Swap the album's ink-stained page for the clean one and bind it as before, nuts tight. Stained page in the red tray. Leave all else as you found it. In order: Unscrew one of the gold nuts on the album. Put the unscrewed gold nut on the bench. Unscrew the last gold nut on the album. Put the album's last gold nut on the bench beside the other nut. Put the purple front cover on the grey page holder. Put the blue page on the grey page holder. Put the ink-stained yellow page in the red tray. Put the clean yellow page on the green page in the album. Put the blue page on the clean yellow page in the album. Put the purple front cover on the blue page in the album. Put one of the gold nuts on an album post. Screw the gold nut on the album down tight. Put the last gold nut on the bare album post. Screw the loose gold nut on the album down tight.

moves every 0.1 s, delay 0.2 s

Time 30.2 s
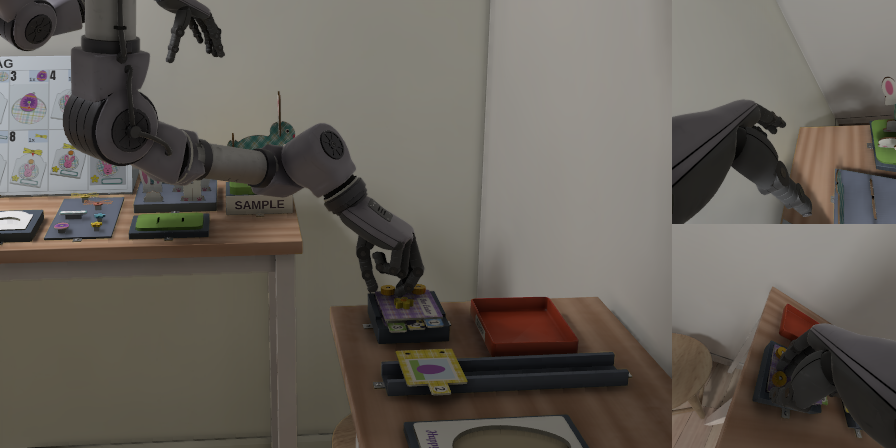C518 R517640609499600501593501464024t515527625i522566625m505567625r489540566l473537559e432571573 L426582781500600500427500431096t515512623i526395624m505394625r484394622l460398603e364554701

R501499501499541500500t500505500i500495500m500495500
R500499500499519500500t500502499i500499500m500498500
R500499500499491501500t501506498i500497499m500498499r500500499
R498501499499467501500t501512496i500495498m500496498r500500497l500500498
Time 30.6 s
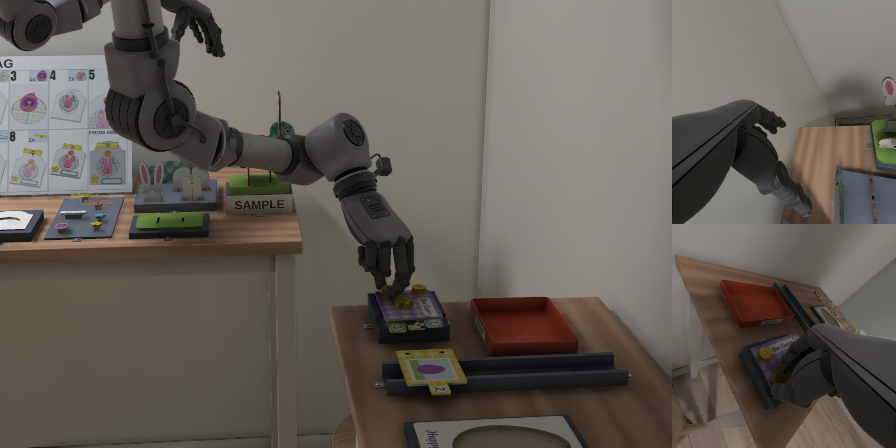C518 R518640610500600501552501414015t515532625i522562626m505562625r489540566l473537559e441570585 L426582782500600500427500431096t515512623i526395624m505394625r484394622l460398603e364554701

R499501500500453500500t501514496i499493498m500495498
R499500499500446499500t501511497i500494498m500496498r500500497l500500497
R499500499501444499500t501512496m500495498r500500497
R499500499501443500500t501513496i499493498l500500498
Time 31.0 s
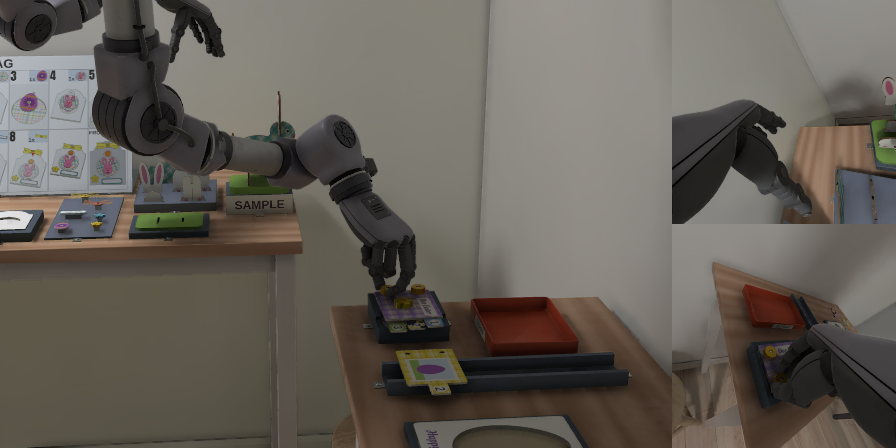C518 R518640609499600500587501450013t515534624i522561625m505561625r489540563l473537558e431571573 L426582782500600500427500431096t515512623i526395624m505394625r484394622l460398603e364554701

R500499499501446500500m500495498r500500497l500500498
R500499498501447499500l500500498
R500500498501448499500r500501497l500501498
R501500498501448500500
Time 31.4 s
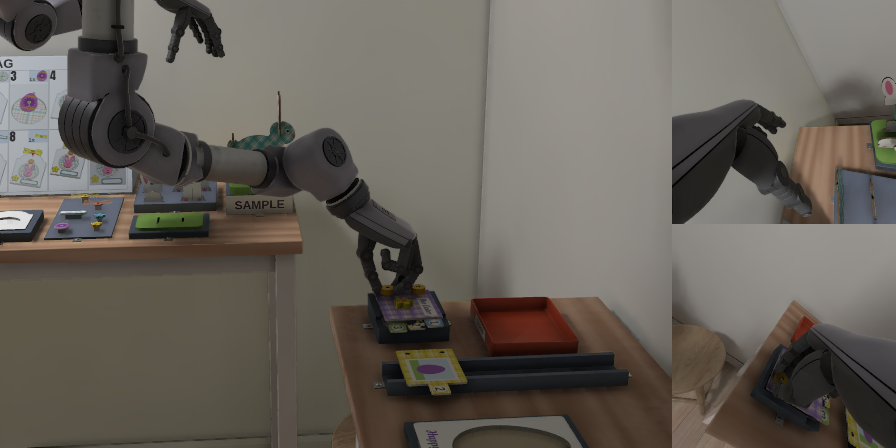C518 R517640609499600500595501530013t515534624i522561625m505561625r489540560l473537555e431570556 L426582782500600500427500431096t515512623i526395624m505394625r484394622l460398603e364554701

R501500499501447500500r500501498l500501498
R501500499501447500500
R501499499501445501500r500501498l500501498
R501499499501444501500
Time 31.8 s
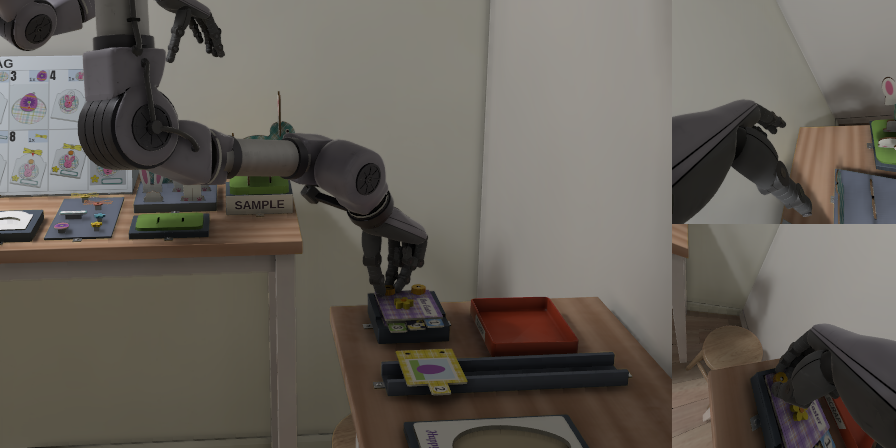C518 R517640609500600500548500588012t515534624i522561625m505561625r488542557l473539553e446567544 L426582782500600500427500431096t515512623i526395624m505394625r484394622l460398603e364554701

R502499499501443501500
R502500500500442501500
R502500500500443501500
R501499500500445501500t500508497i500495498m500496498l500501500
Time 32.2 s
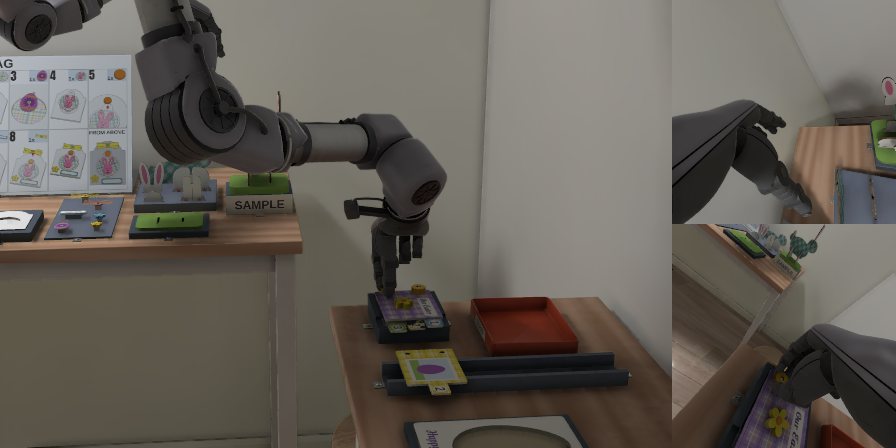C518 R518640608500600500469500595012t515534624i522562626m505562625r488542556l472539551e465564550 L426582782500600500427500431096t515512623i526395624m505394625r484394622l460398603e364554701

R501499501500455501500t500502500i500499500m500499500l500501500
R500499501500471501500t500499500i500501500m500501500l500499500
R500499500500498501500l500499500
R499500499499524501500t500499500i500501500m500501500
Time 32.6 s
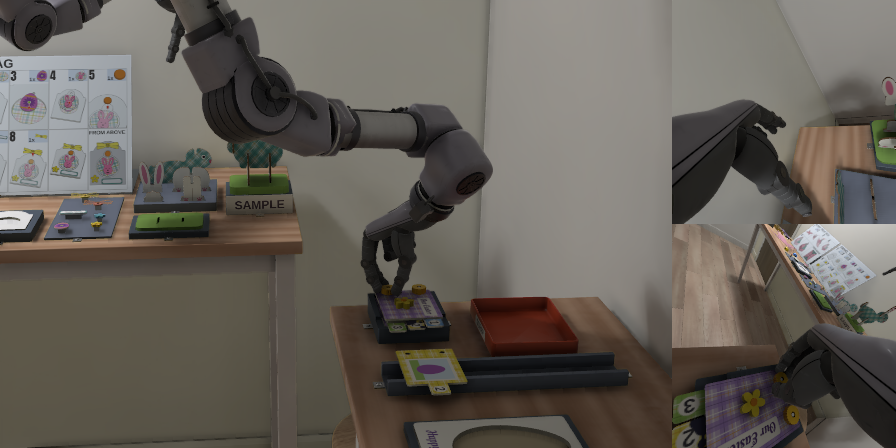C518 R518640609500600501414500551014t515533624i522562626m505562625r488542556l472540551e474563568 L426582782500600500427500431096t515512623i526395624m505394625r484394622l460398603e364554701

R499500499499543500500i500501500m500501500
R499500500500552500500t500497500i500504500m500504500
R499500500500555500500t500496500i500504500m500505500
R499500500501556500500m500504500r500500501
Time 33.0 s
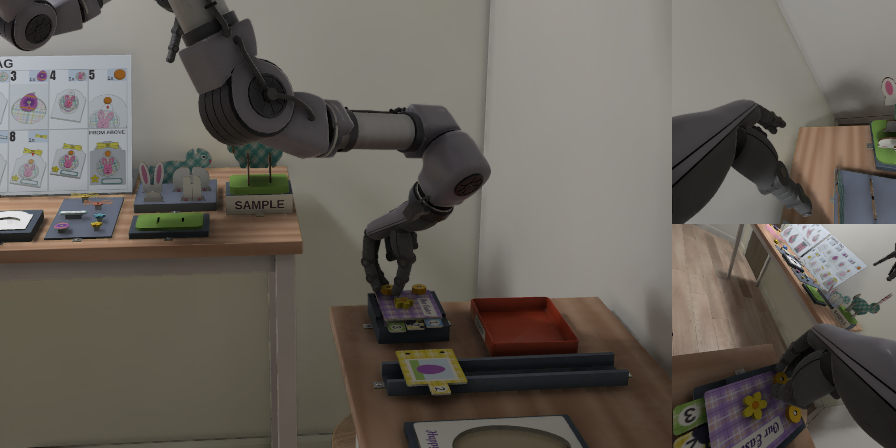C518 R518640608500600499441501581017t515531625i522564626m505564625r488542556l472539551e467564553 L426582782500600500427500431096t515512623i526395624m505394625r484394622l460398603e364554701

R499500501501557500500m500501500r500498505l500499504
R498500501501558500500t500499500m500499500r500497506
R499499502500555499500t500499500r500498506l500499505
R500499502500554499500r500500505l500499505
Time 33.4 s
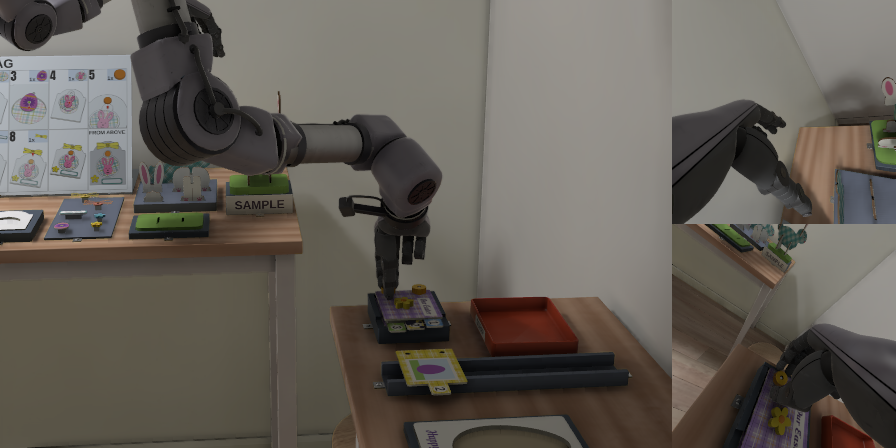C518 R518640608499600499520501598025t515528624i522567626m505568625r488541559l473538553e449566543 L426582781500600500427500431096t515512623i526395624m505394625r484394622l460398603e364554701

R500500502500553499500r500500504
R499500502500553499500
R500500502499552499500
R501499502499554499500
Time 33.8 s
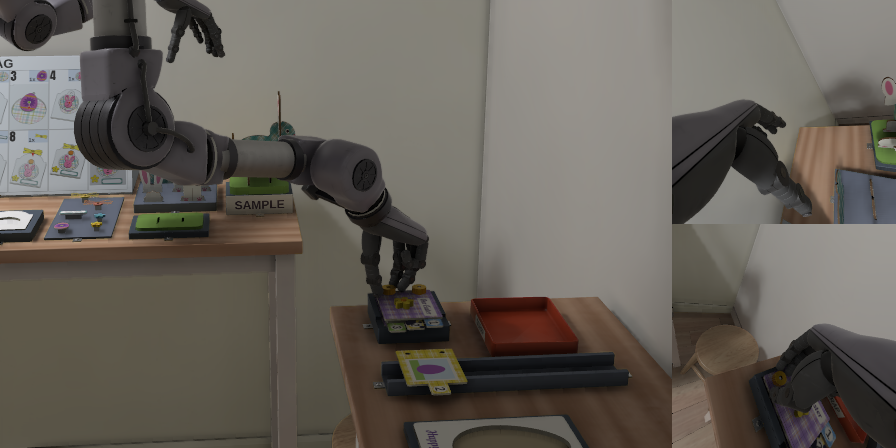C518 R517640609498600501583501556025t515527624i522567626m505567625r489540565l473537559e432569553 L426582782500600500427500431096t515512623i526395624m505394625r484394622l460398603e364554701

R501500502499555499500
R501500502499556499500t500501500i500497500
R501499502498556499500t500505500i499494500m500496500
R501499501498556500500i499493499
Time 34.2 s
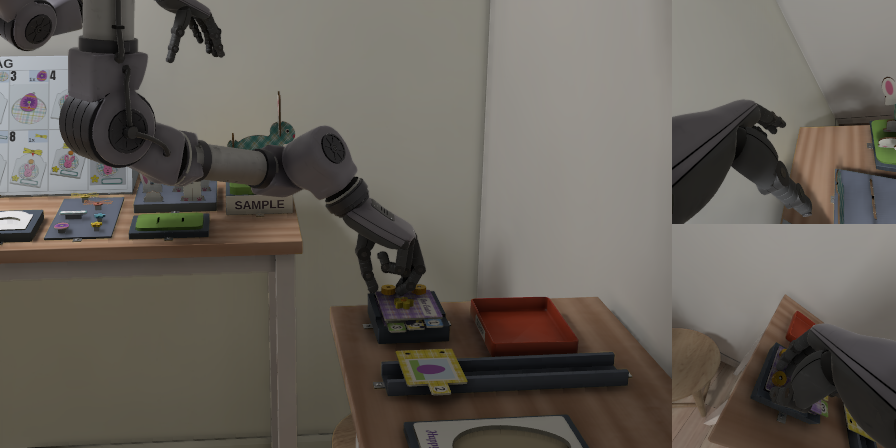C518 R517640609499600501598502480025t515527624i522567626m505567625r489540565l473537559e430571570 L426582782500600500427500431096t515512623i526395624m505394625r484394622l460398603e364554701

R502499501499549500500t500505500i499494499m500495500
R501499501499537500500t500505500i500499500m500495500
R500499500499513501500t500500499m500495500
R499500500499486501500t501505498i500497499m500498499
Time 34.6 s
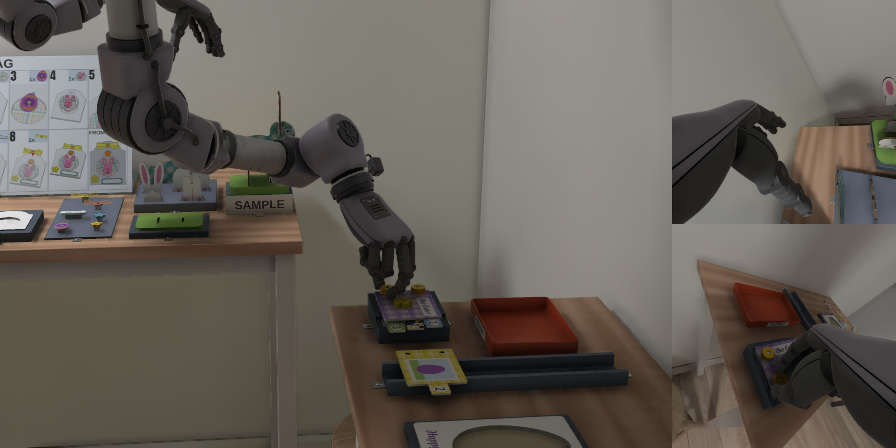C518 R518640609500600501558501418015t515531625i522561625m505563625r489540565l473537559e440570584 L426582782500600500427500431096t515512623i526395624m505394625r484394622l460398603e364554701

R498501499499464500500t501510497i500494498m500497498r500501498l500500498
R498500500500451500500t501513496m500496497r500500497
R499500499500444500500i500494498m500495497r500500497l500500497
R499500498501442499500t500512496i499493498m500493497r500500497
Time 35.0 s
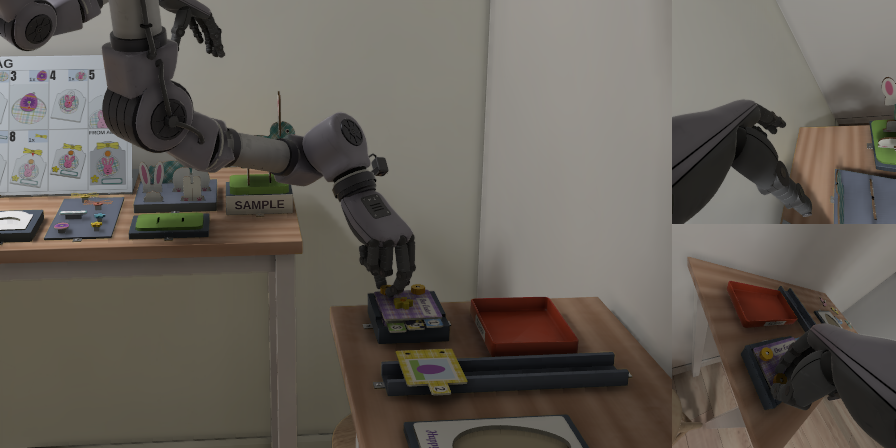C518 R518640610499600500577501436013t516533624i522560625m505562625r489540564l473537558e434571576 L426582782500600500427500431096t515512623i526395624m505394625r484394622l460398603e364554701

R499500498501443499500r500500497l500500498
R500499498501446499500m500494498r500500497l500500498
R500499498501447499500r500501497l500500498
R501500498501448499500
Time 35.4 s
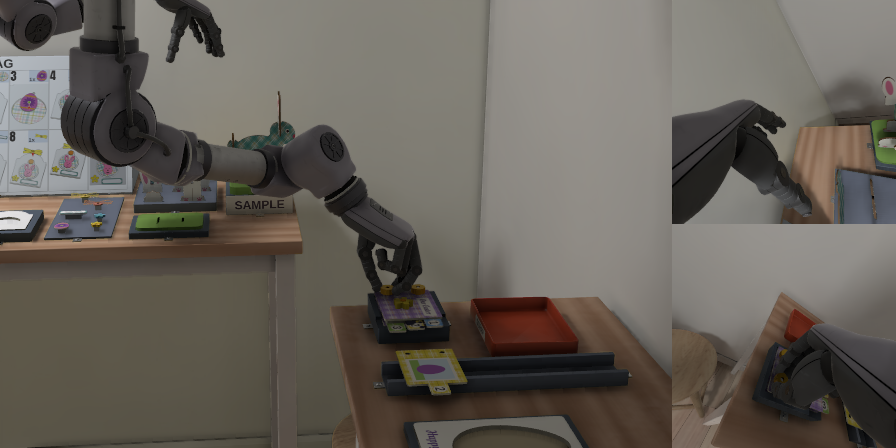C518 R517640609499600500599501515012t516534624i522560625m505562625r489540560l473537555e429570559 L426582782500600500427500431096t515512623i526395624m505394625r484394622l460398603e364554701

R501500498500448500500t499512496r500501498l500501498
R501499498500446500500
R501499498501445500500r500501498
R501499498501445500500
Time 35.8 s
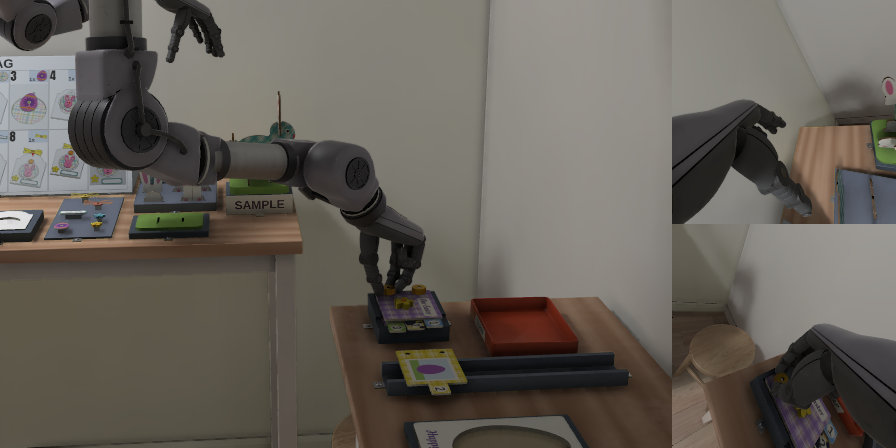C518 R517640609500600499561501579012t516534624i522560625m505562625r488541558l473538553e442568545 L426582782500600500427500431096t515512623i526395624m505394625r484394622l460398603e364554701

R502499499501442501500m500493497r500501499l500501499
R503499499501443501500
R503499500501443501500
R502499500500443500500
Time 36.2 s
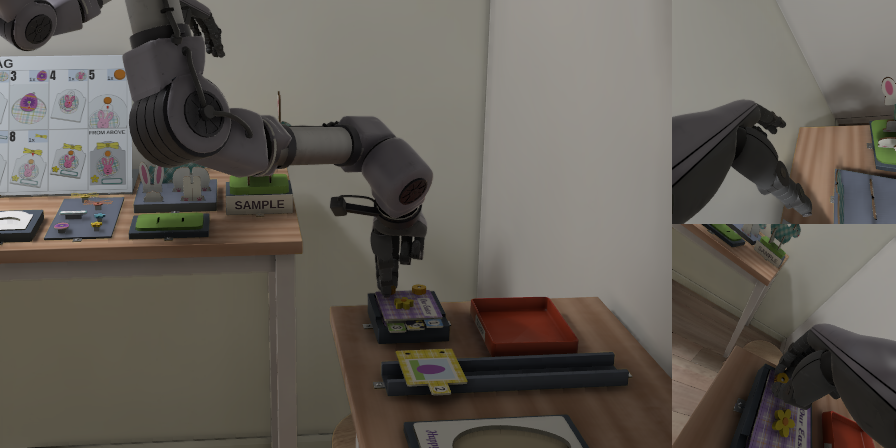C518 R517640608500600500484500599012t515534624i522560625m505562625r488542556l473539552e462564547 L426582781500600500427500431096t515512623i526395624m505394625r484394622l460398603e364554701

R502499501500447500500t500506498i500497499m500496498
R502499501500458501500t500501500i500499500m500499500
R501499501500471501500t500499500i500501500m500501500
R501499501500485501500
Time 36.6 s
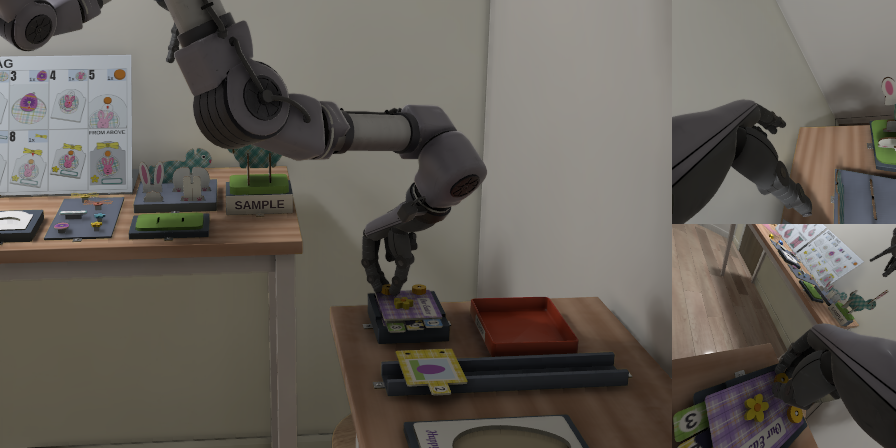C518 R518640608500600500420500559013t515533624i522560625m505562625r488542556l472539551e473563566 L426582782500600500427500431096t515512623i526395624m505394625r484394622l460398603e364554701

Rt500499500i500501500m500501500
Ri500501500m500501500
Rt500497500i500504500m500504500
Rt499497500m500503500
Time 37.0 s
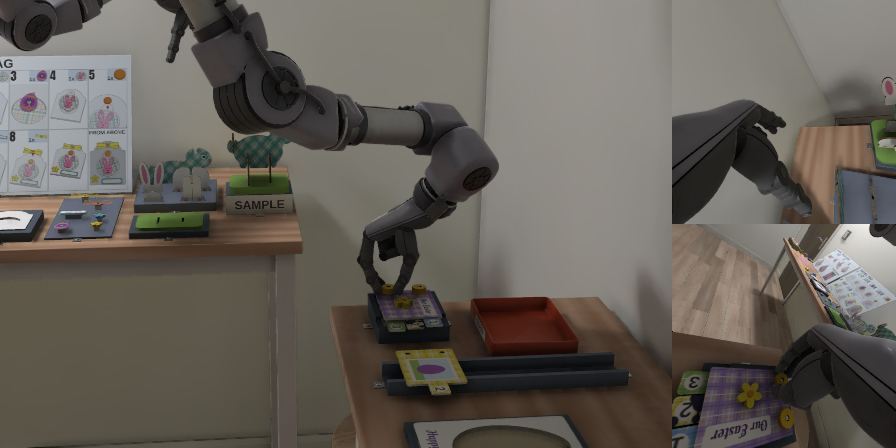C518 R518640608499600501410499543016t515531624i522562625m505564625r488542556l472539551e475562570 L426582781500600500427500431096t515512623i526395624m505394625r484394622l460398603e364554701

Rm500501500
R500500500500506500500t500498500i500502500r500499504l500499504
R500500500500518500500i500502500m500501500r500499505
R500501499499532500500m500501500r500500506l500499505
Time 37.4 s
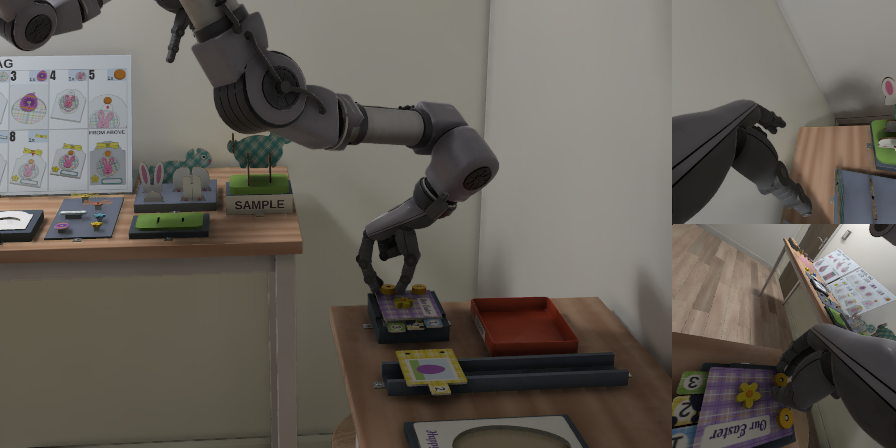C518 R518640609499600501410499543022t514529624i522565625m505566625r488542556l472539552e475562569 L426582782500600500427500431096t515512623i526395624m505394625r484394622l460398603e364554701

R499501499500545500500r500499505l500499504
R499500500500553500500t500499500r500499505l500499504
R498500499500556500500
R499500501501556499500l500500501
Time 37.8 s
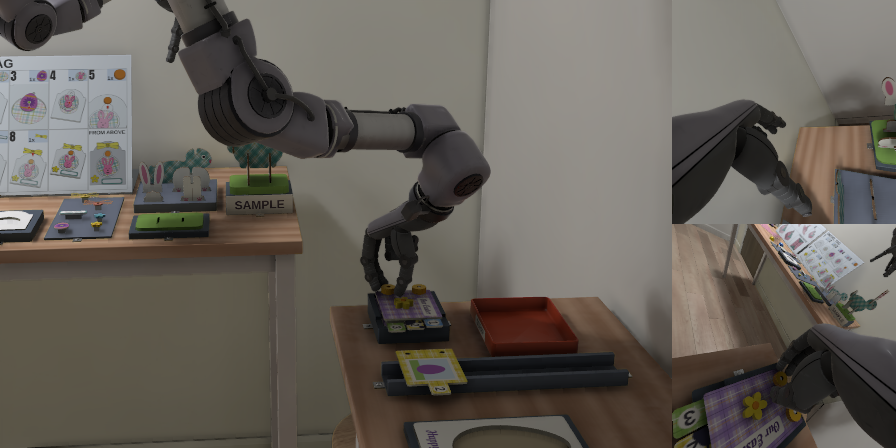C518 R518640608500600499445500583024t515528624i522567625m505567625r489541563l473537558e467564552 L426582782500600500427500431096t515512623i526395624m505394625r484394622l460398603e364554701

R499500501501557499500
R499500501501556499500
R499499501500556499500
R499499502500553499500
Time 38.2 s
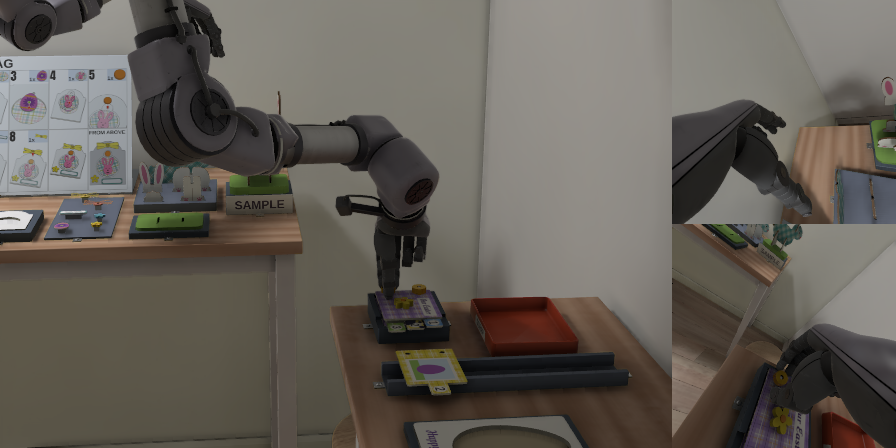C518 R518640608499600499524501597025t515527624i522567625m505567625r489541566l473537559e448566543 L426582781500600500427500431096t515512623i526395624m505394625r484394622l460398603e364554701

R500499502500553499500
R500500502500552499500
R500500502499552499500
R500500502499553499500
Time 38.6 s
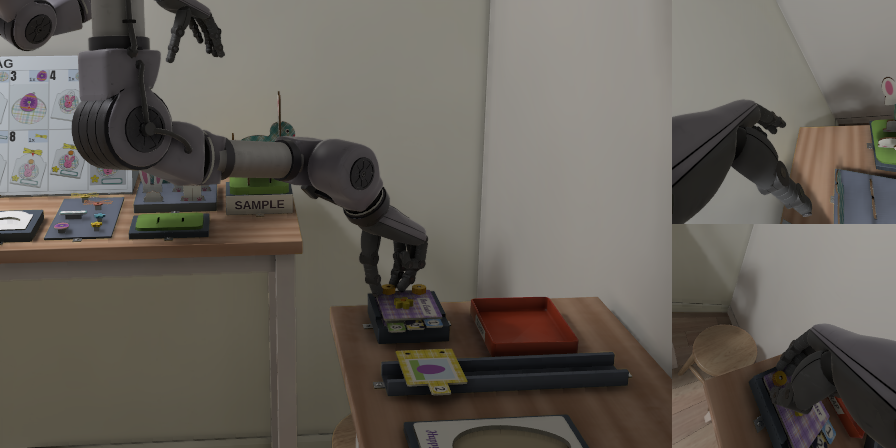C518 R518640608498600501586501551025t515527624i522567625m505567625r489541566l473537559e432570554 L426582782500600500427500431096t515512623i526395624m505394625r484394622l460398603e364554701

R500500502498555499500
R501500502498556499500i500498500m500499500
R501499502499557499500t500504500i499495500m500495500
R501499501499556500500i499495500
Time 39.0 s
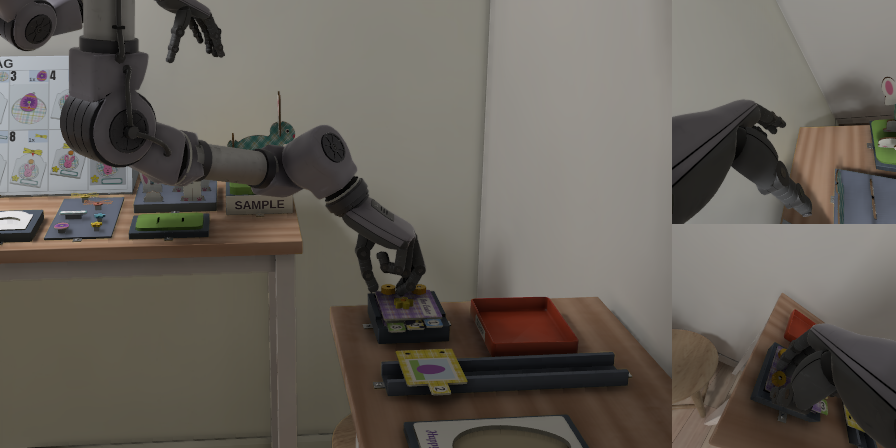C518 R518640609499600501597501476025t515527624i522567625m505567625r489541566l473537559e431571571 L426582781500600500427500431096t515512623i526395624m505394625r484394622l460398603e364554701

R501499501499547500500i499494500m500495500
R501499501498532500500t500503501m500495500
R499500500499507501500t500503500i500498499
R499500500499481501500t500502499i500498499m500499499
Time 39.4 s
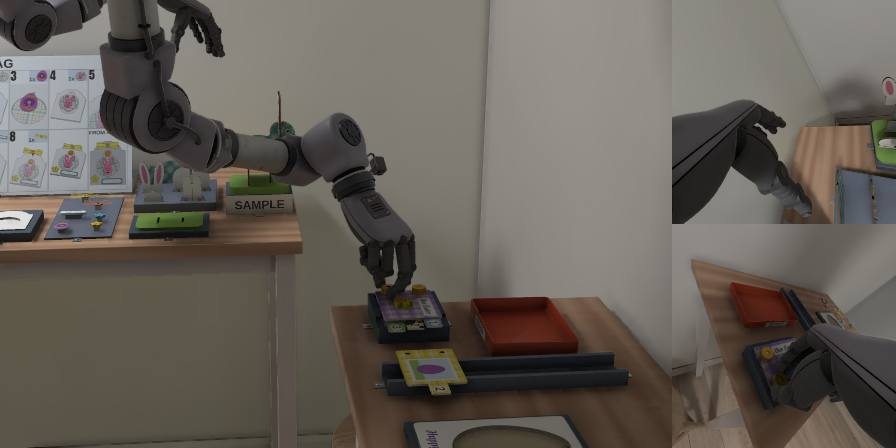C518 R518640609500600501556501417016t515530624i522561626m505562625r489541566l473537559e441570584 L426582782500600500427500431096t515512623i526395624m505394625r484394622l460398603e364554701

R498501499500461500500t501507498i500496499m500497498r500500499l500501499
R499500500500449500500t501512496i499493498m500495497r500500497l500500497
R499500499500443500500t501512496i499492497m500494497
R499500499501443499500t501513496i499491497m500493497r500500497l500500498
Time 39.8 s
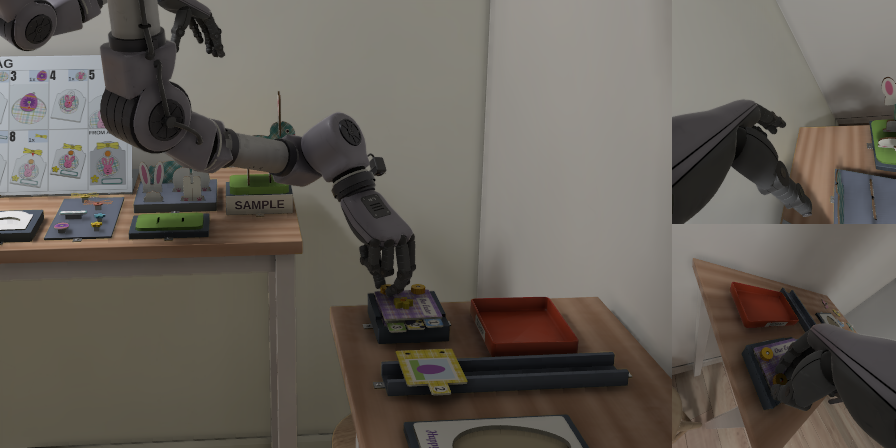C518 R518640609499600501580501440014t515532624i522560625m505561625r489541565l473538559e433571575 L426582782500600500427500431096t515512623i526395624m505394625r484394622l460398603e364554701

R499499499501443499500m500494498r500500497l500500498
R500499499501445499500l500500498
R500499499501446500500r500500497l500500498
R500499498501448500500
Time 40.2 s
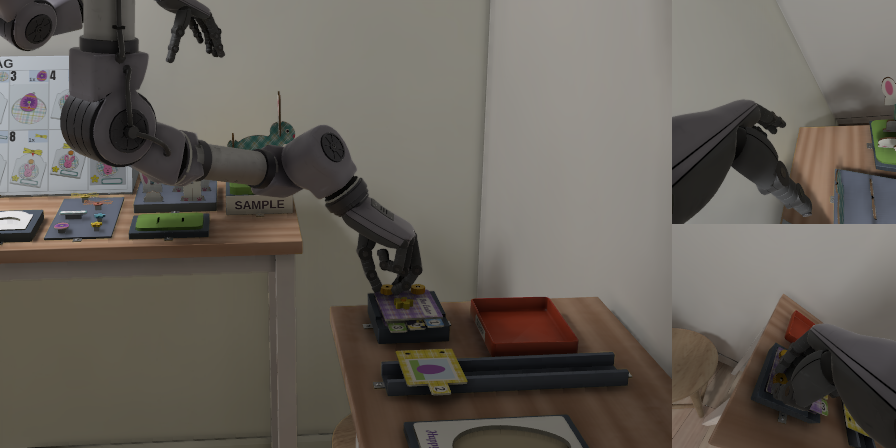C518 R518640609499600500598501518012t515532624i522560625m505560625r489541561l473538556e430570558 L426582782500600500427500431096t515512623i526395624m505394625r484394622l460398603e364554701

R501499498501448500500r500501497l500501498
R501499499501447500500
R501499499501445500500
R501499499501444500500t500512496r500501498l500501498
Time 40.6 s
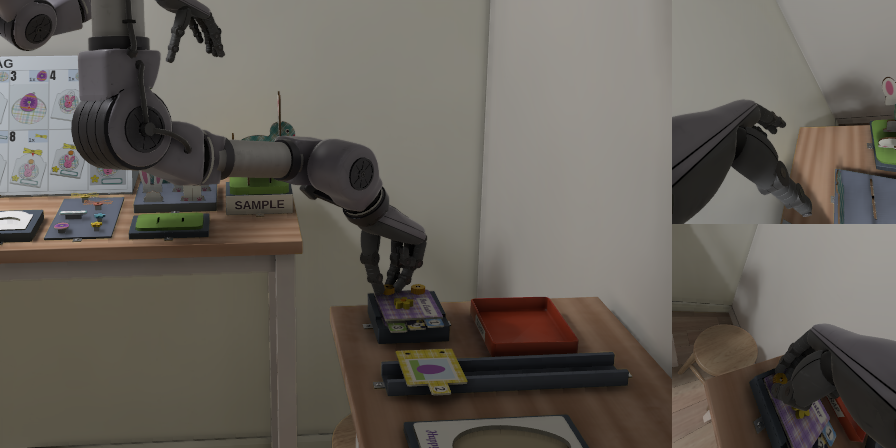C518 R517640609499600500558501582012t515532624i522560625m505560625r488541558l473538553e443567545 L426582782500600500427500431096t515512623i526395624m505394625r484394622l460398603e364554701

R502499499501443500500
R502499499501444500500
R502498499501444501500
R502498499500442501500
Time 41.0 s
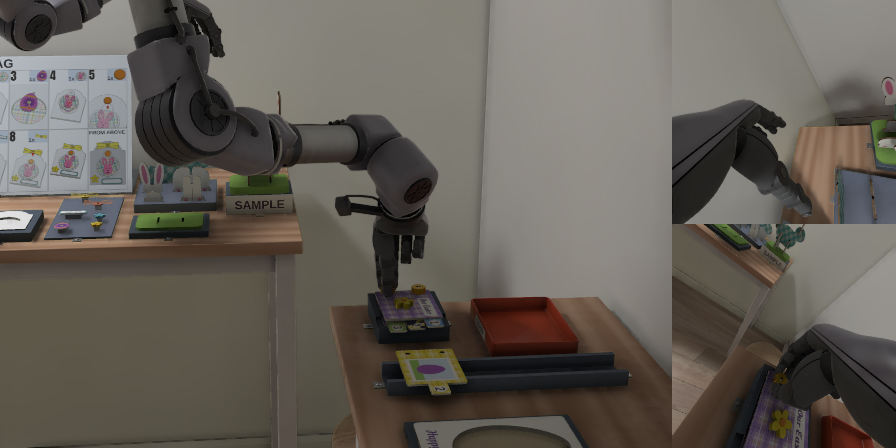C518 R518640609500600500481500598012t515533624i522560625m505560625r488542556l472539551e462564548 L426582782500600500427500431096t515512623i526395624m505394625r484394622l460398603e364554701

R502498500500449501500
R501498501500460501500
R501499501500474500500
R501499500499488500500
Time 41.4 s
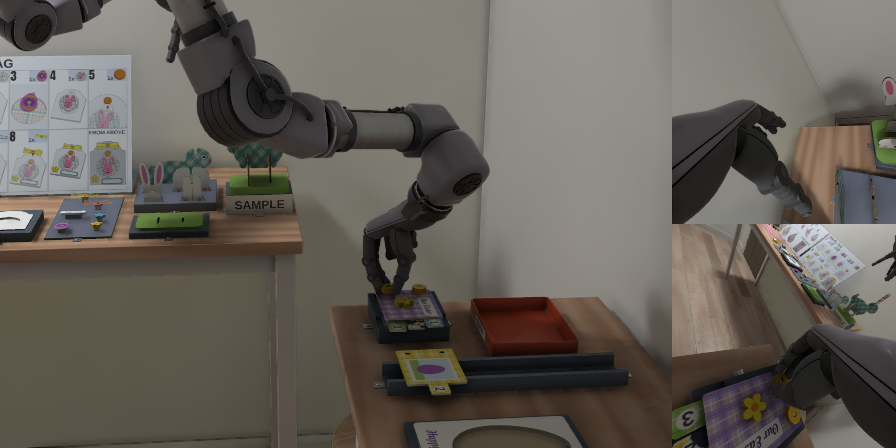C518 R518640609500600501418499557012t515532624i522560625m505560625r488542556l472539551e474563567 L426582782500600500427500431096t515512623i526395624m505394625r484394622l460398603e364554701

Rt501510497i499493498m500495498r500501500l500501500
R501499500500499500500t500509498i500494499
Rt500508498m500496498
Rm500496499
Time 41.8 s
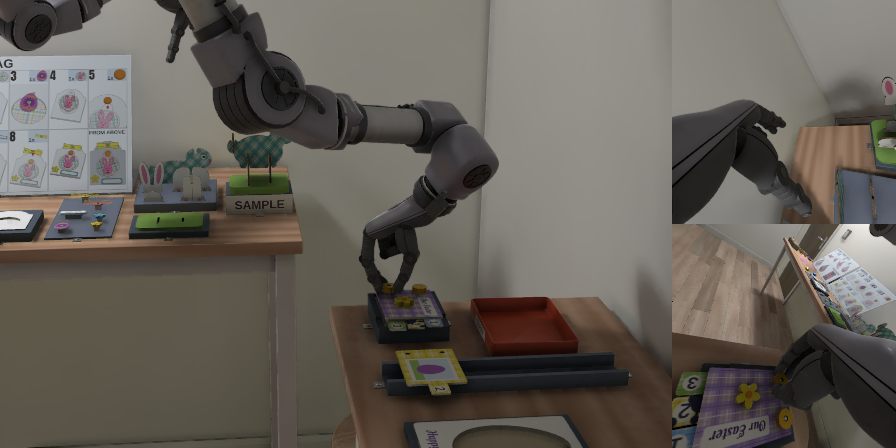C518 R518639609499600500410499543013t515532624i522560625m505560625r488543555l472540551e475562570 L426582781500600500427500431096t515512623i526395624m505394625r484394622l460398603e364554701

hold
Rt500504499i500497499m500498499
R501501500t500499500i500500499m500500499
R500501500500508500500i500501500
R500501500500521500500t500499500m500501500
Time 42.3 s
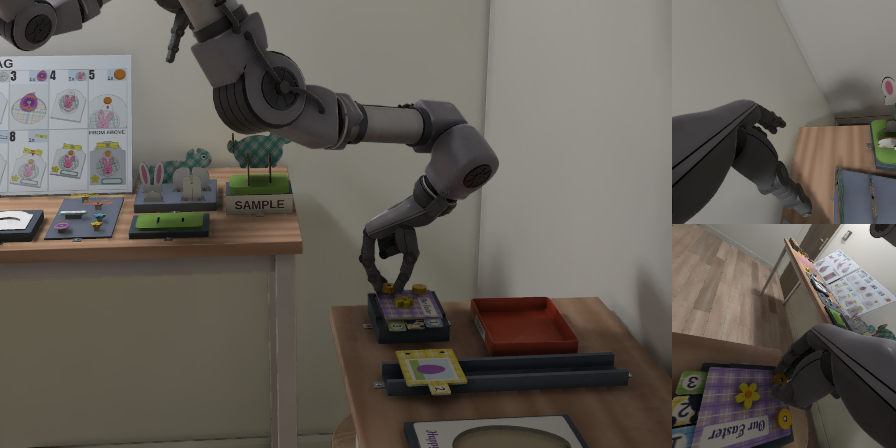C518 R518640609499600501409499542014t515531624i522561626m505561625r488543556l472540551e475562570 L426582782500600500427500431096t515512623i526395624m505394625r484394622l460398603e364554701

R500501499499536500500t500499500i500501500m500501500
R500500499500548500500t500498500i500501500m500502500
R499500500500554500500t500495500i500504499m500505500r500499501l500500501
R499500500500556500500t500497500i501506499r500498505l500499504
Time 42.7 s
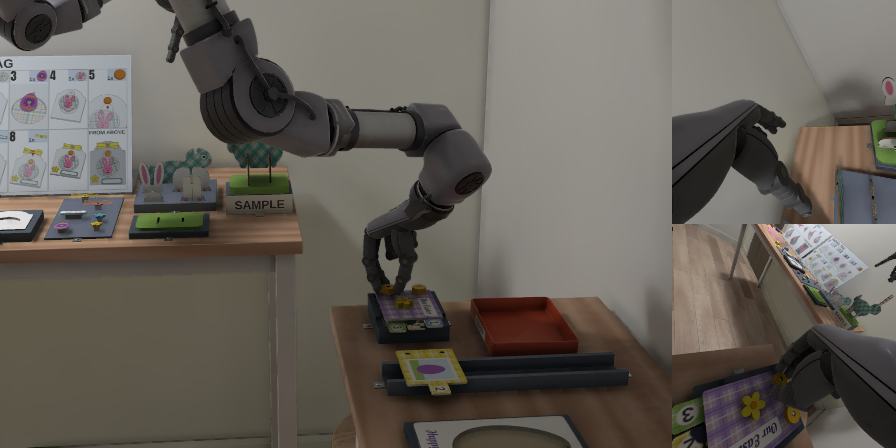C518 R518640609500600499440500580018t514530624i522563626m505562625r488543556l472540551e469564557 L426582782500600500427500431096t515512623i526395624m505394625r484394622l460398603e364554701

R499500501501557500500r500497506l501498505
R498500500501557499500i500502500r500498507l501498506
R498500501501555499500i500499500r500499505
R499500502501554499500r500500504l500500503
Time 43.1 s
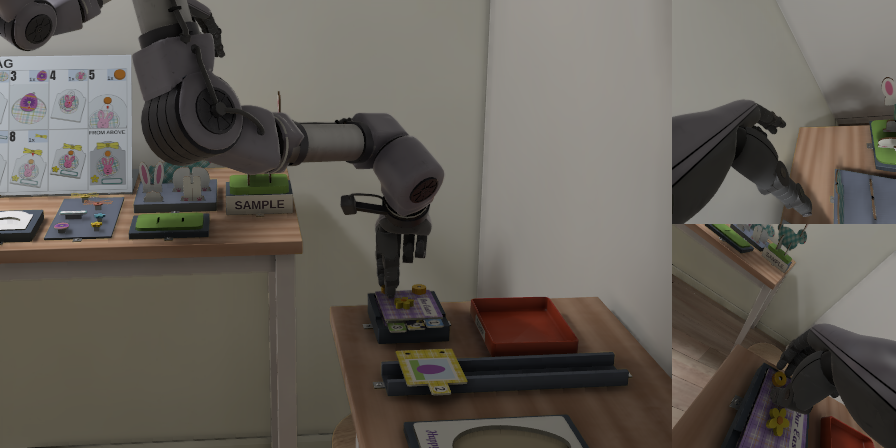C518 R518640608499600499518501598026t514527624i522569625m505567625r489540562l473538556e452566543 L426582781500600500427500431096t515512623i526395624m505394625r484394622l460398603e364554701

R499500501500554499500
R499500501499552499500l500500501
R499500502499552499500
R500500503499553499500
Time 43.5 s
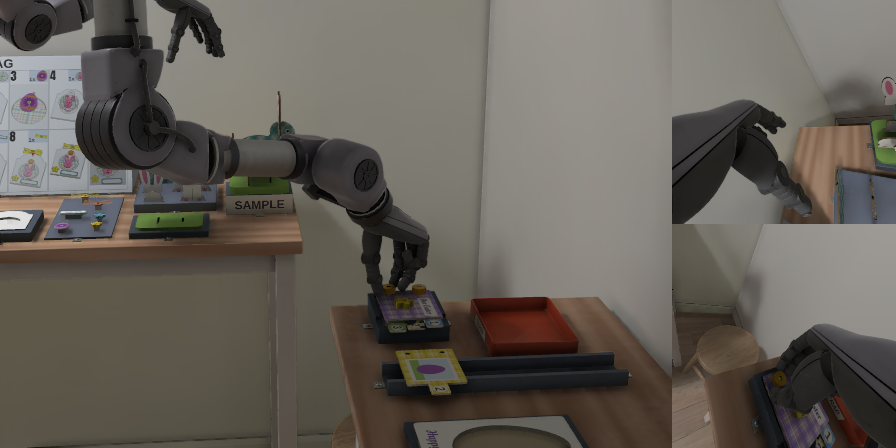C518 R518640608498600500582501557025t514527624i522567625m505567625r489540566l473538559e434569551 L426582782500600500427500431096t515512623i526395624m505394625r484394622l460398603e364554701

R500501502499553499500
R500500501499555499500
R500500501499556499500t501501500i500498500m500498500
R501500502499556500500t501504500i500495500m500495500
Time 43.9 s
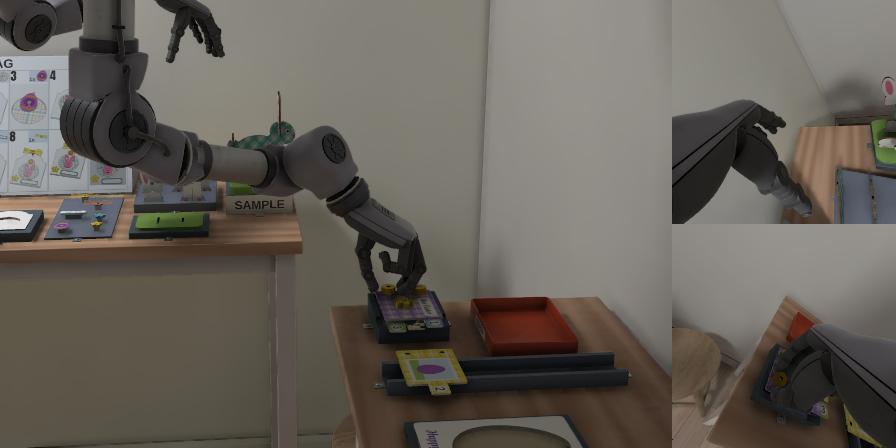C518 R518640609499600501598501481025t514527624i522567625m505567625r489540566l473538559e430571567 L426582782500600500427500431096t515512623i526395624m505394625r484394622l460398603e364554701

R501499501499553500500
R501499501498544500500i500495500m500495500
R499500500498528501500t500503500i500495500m500495500
R499500500499502501500
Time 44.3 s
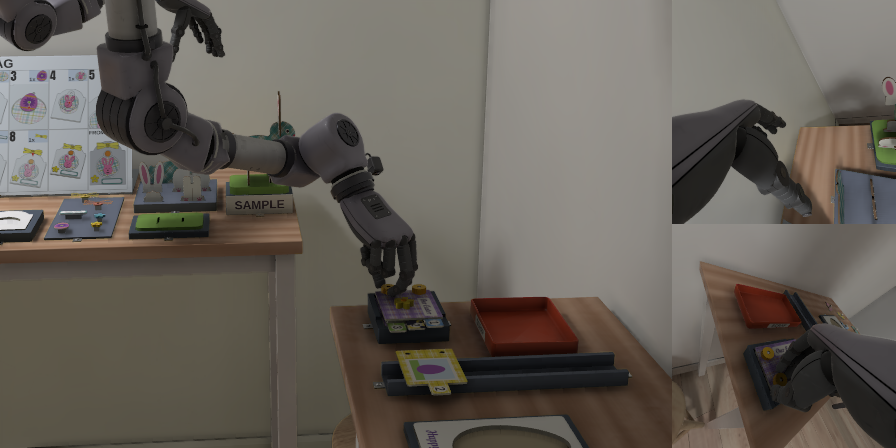C518 R518640609500600501559501419017t515530624i522562625m505562625r489540566l473538559e439570583 L426582782500600500427500431096t515512623i526395624m505394625r484394622l460398603e364554701

R499500500500477501500t500499501i500499500m500499500
R498501500500458500500t500505499i500498499m500498499
R499500500500447500500t501510497i500494498m500495498r500500497l500500497
R499500500500444500500t501514495i499492497m500494497
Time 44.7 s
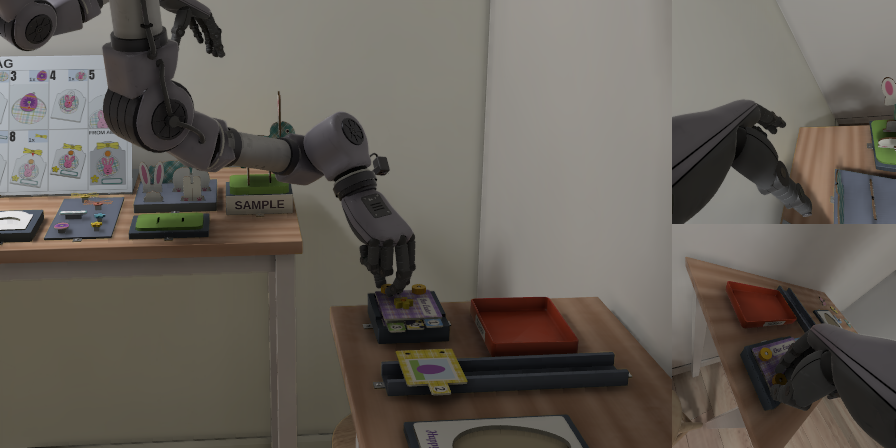C518 R518640609499600500577501436015t515530625i522561626m505560626r489540566l473538559e435570578 L426582782500600500427500431096t515512623i526395624m505394625r484394622l460398603e364554701

R499500499501444499500m500494497r500500497
R499499499501445499500t501513496i499491497m500493497r500500497l500500498
R499499499501446499500l500500498
R500499499501446500500r500500497l500500498
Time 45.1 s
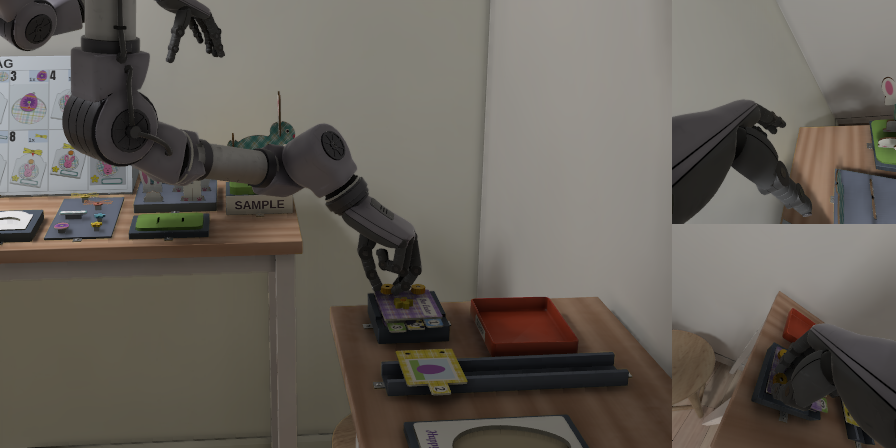C518 R518640609499600500599501511012t515532624i522560625m505559625r489540562l473538556e429570561 L426582782500600500427500431096t515512623i526395624m505394625r484394622l460398603e364554701

R500499499501448500500r500501497l500501498
R501499499501447500500
R501499499501447500500r500501498l500501498
R501499499501445500500
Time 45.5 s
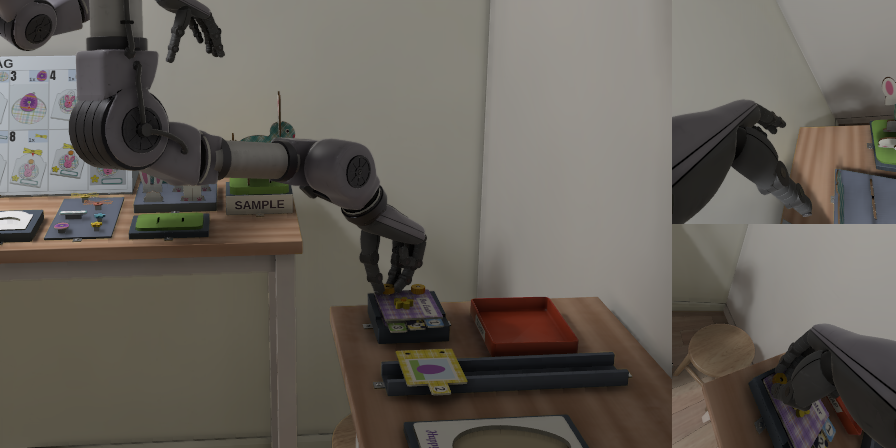C518 R518640609500600500563501578012t515532624i522560625m505559625r488541558l473539554e439568547 L426582782500600500427500431096t515512623i526395624m505394625r484394622l460398603e364554701

R501499499501444501500r500501498l500501498
R501499499501443501500
R501499499501443501500
R502498499500442501500
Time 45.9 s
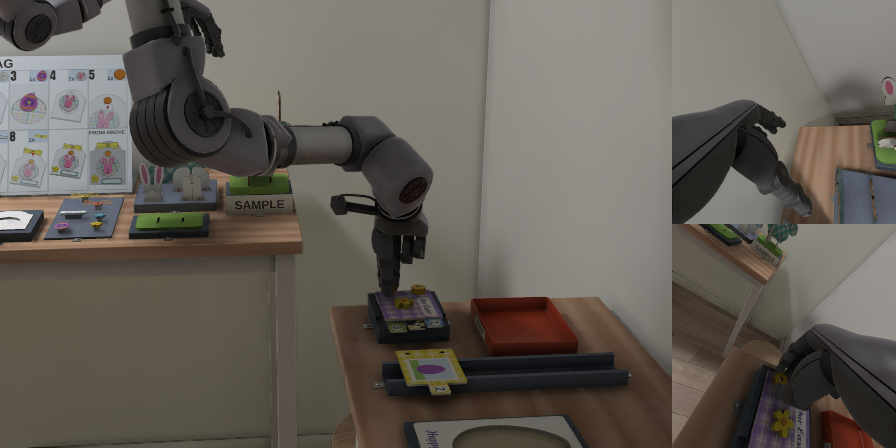C518 R518640609500600500487500599012t516532624i522560625m505559625r488542556l472540551e459565545 L426582782500600500427500431096t515512623i526395624m505394625r484394622l460398603e364554701

R502498499500444501500
R502498500500451501500
R501498500500462501500
R501499500500477500500
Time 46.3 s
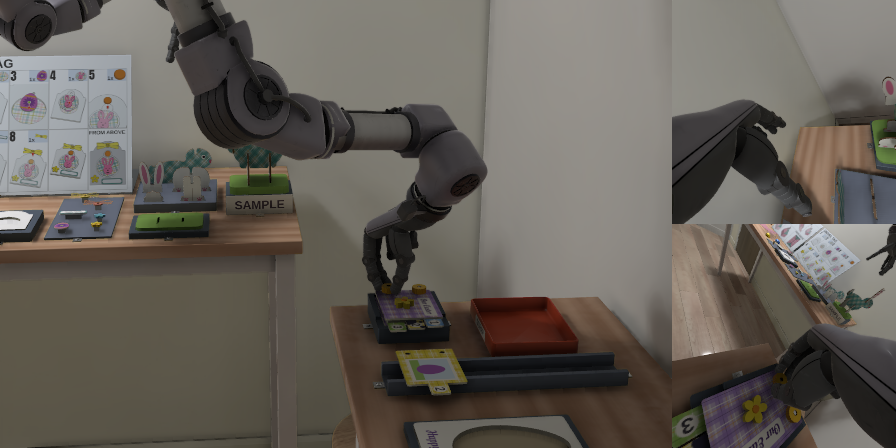C518 R518640609500600501420499560012t516532624i522560625m505559625r488542556l472540551e473563564 L426582782500600500427500431096t515512623i526395624m505394625r484394622l460398603e364554701

R501499500499490500500
hold
hold
R500500500t500511497i499493498m500495498r500501500
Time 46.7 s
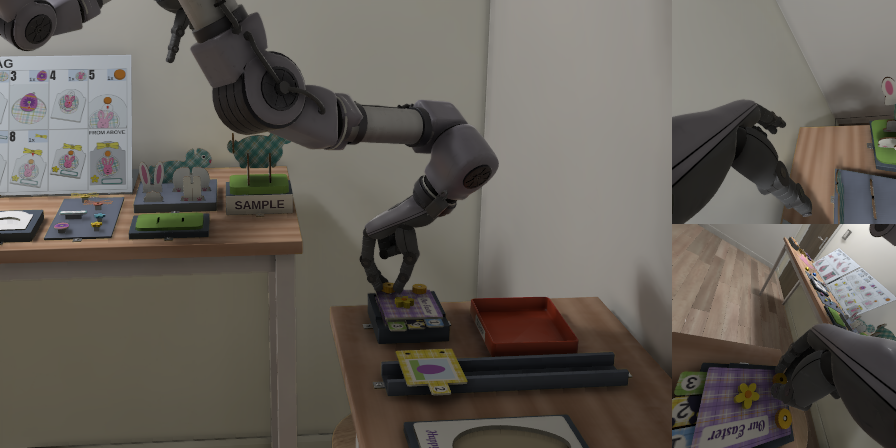C518 R518639609500600500409499542012t515532624i522560625m505559625r488542556l472540551e475562570 L426582782500600500427500431096t515512623i526395624m505394625r484394622l460398603e364554701

R500501500500502500500t500505499i500497499m500498499
R500501500500513500500t501500500i500501500m500501500r500499500
R500500499500526500500t500499500r500499500
R500500499500540500500i500501500
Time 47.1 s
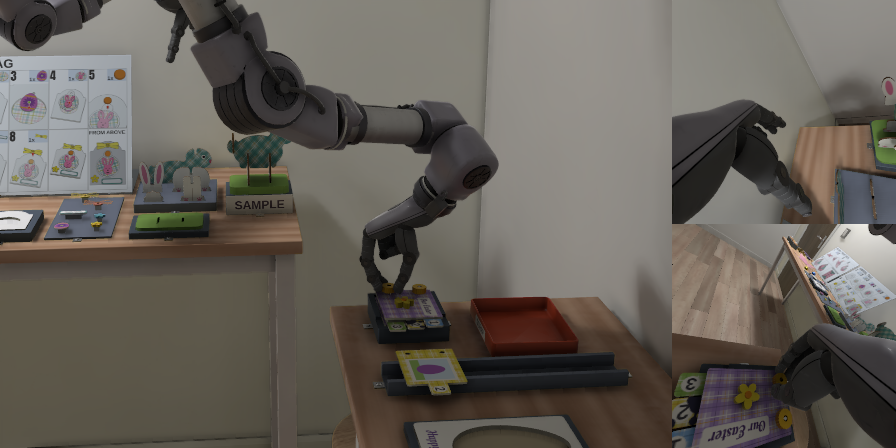C518 R518640609500600500413500549014t515531624i522561625m505560625r488543556l472540551e474563568 L426582782500600500427500431096t515512623i526395624m505394625r484394622l460398603e364554701

R500500499500551500500t500499500m500501500
R499500499500556500500t500498500i500502500m500502500
R499500500500557500500t500496500i500504500m500504500
R499500501501557499500t500497500i500503499m500503499
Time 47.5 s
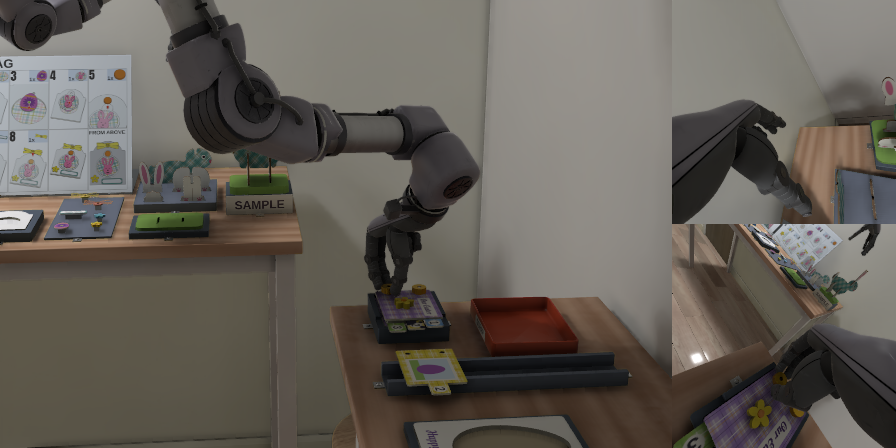C518 R518640608499600499464501593018t515530624i522563626m505563626r488542556l472540551e465564550 L426582782500600500427500431096t515512623i526395624m505394625r484394622l460398603e364554701

R499500501501556499500t500499500
R498500501501555499500i500501500m500502500r500499505l500499504
R499500501500555499500r500498506
R499500502500553499500t500499500r500498506l500499505
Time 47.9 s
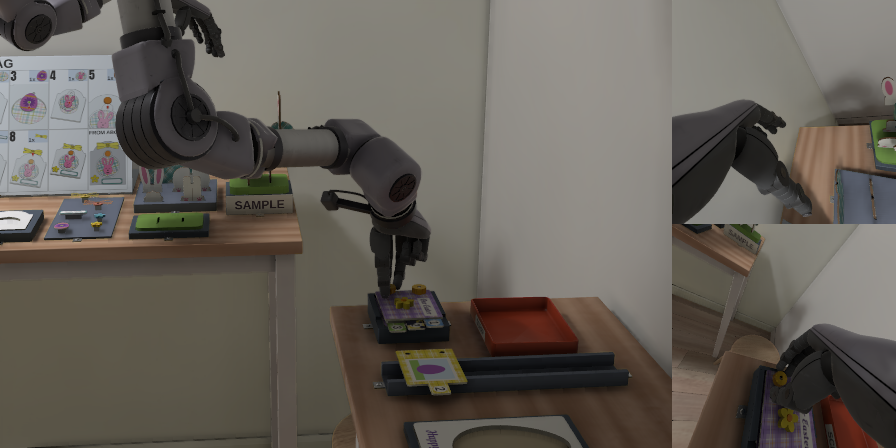C518 R518640608498600500545501589024t515527624i522566625m505566625r488542557l472539552e445567544 L426582781500600500427500431096t515512623i526395624m505394625r484394622l460398603e364554701

R500500502500552499500r500499505l500499504
R500500502499552499500r500500504l500499504
R500500502499553499500
R500500502499555499500
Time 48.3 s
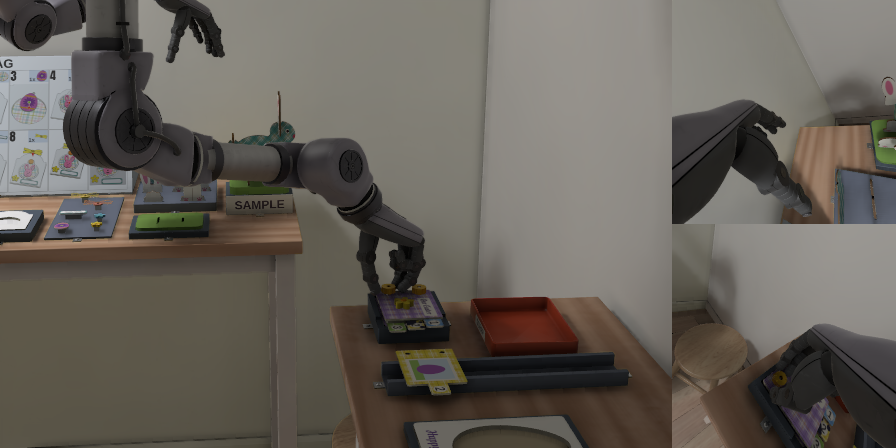C518 R518640609498600501594501533025t515527624i522567625m505567625r489540564l473538558e431570556 L426582781500600500427500431096t515512623i526395624m505394625r484394622l460398603e364554701

R500500502499556499500r500500501
R501499502498556500500t500503500i500496500m500496500
R501499501498555500500t500504500i500495500m500495500
R501499501498551500500i500495500m500495500
